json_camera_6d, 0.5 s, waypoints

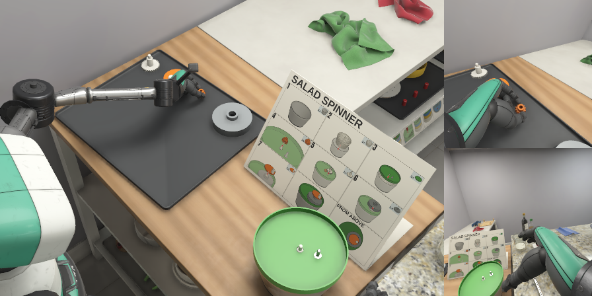R 183 243 839, 3 -19 98, 91 -39 -10, 96, tips 15 -12 123, 21 106 124, 4 106 125, -13 107 122, -28 104 102. L -68 -174 1639, 59 30 75, 35 74 -57, 10, tips 15 -29 124, 15 -64 126, 6 -44 74, -10 -40 66, -21 -39 60. Base. Camera 2035, 1 -65 -76
{"right": {"position": [0.183, 0.243, 0.839], "rotation": [-0.406, -0.898, -0.167, 0.913, -0.394, -0.103], "gripper": 0.096, "thumb": [0.015, -0.012, 0.123], "index": [0.021, 0.106, 0.124], "middle": [0.004, 0.106, 0.125], "ring": [-0.013, 0.107, 0.122], "little": [-0.028, 0.104, 0.102]}, "left": {"position": [-0.068, -0.174, 1.639], "rotation": [0.725, -0.605, -0.330, 0.354, 0.738, -0.575], "gripper": 0.010, "thumb": [0.015, -0.029, 0.124], "index": [0.015, -0.064, 0.126], "middle": [0.006, -0.044, 0.074], "ring": [-0.010, -0.040, 0.066], "little": [-0.021, -0.039, 0.060]}, "base": [0.000, 0.000, 0.000]}

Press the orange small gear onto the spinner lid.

{"right": {"position": [0.183, 0.243, 0.839], "rotation": [-0.407, -0.898, -0.167, 0.913, -0.394, -0.103], "gripper": 0.096, "thumb": [0.015, -0.012, 0.123], "index": [0.021, 0.106, 0.124], "middle": [0.004, 0.106, 0.125], "ring": [-0.013, 0.107, 0.122], "little": [-0.028, 0.104, 0.102]}, "left": {"position": [-0.068, -0.174, 1.639], "rotation": [0.725, -0.605, -0.330, 0.354, 0.738, -0.575], "gripper": 0.000, "thumb": [0.016, -0.035, 0.123], "index": [0.017, -0.054, 0.124], "middle": [0.006, -0.044, 0.073], "ring": [-0.010, -0.040, 0.064], "little": [-0.021, -0.039, 0.058]}, "base": [0.000, 0.000, 0.000]}
